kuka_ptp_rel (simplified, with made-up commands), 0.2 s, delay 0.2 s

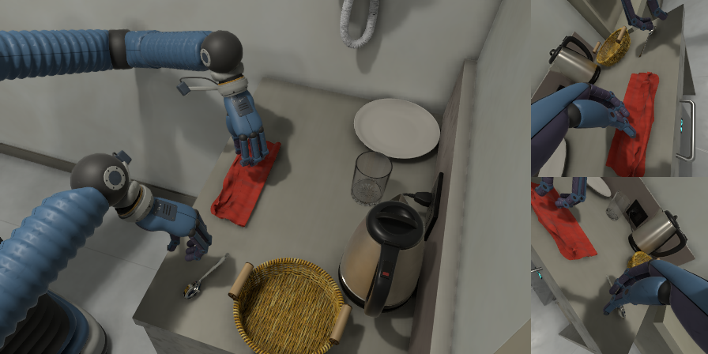R joints 98 7 -91 102 -124 76 -108, 636 265 829, -3 -1 -100, 89 46 -3, 20, tips 15 24 144, 23 59 142, 6 59 142, -11 60 137. L joints 18 62 8 114 76 -81 -12, 614 537 817, -1 2 -100, -85 53 2, 22, tips 15 -23 144, 23 -60 142, 6 -60 142, -11 -61 138. Torso joints 233. Camera 1013 -76 1613, -31 56 -77, 88 48 -1

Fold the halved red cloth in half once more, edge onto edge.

R: PTP_REL {A1 0.04, A2 0.62, A3 0.06, A4 0.39, A5 0.39, A6 -0.07, A7 -0.45}
R: GRIP(20.6)
L: PTP_REL {A1 4.24, A2 -0.93, A3 -4.13, A4 -1.11, A5 2.90, A6 -1.99, A7 -5.57}
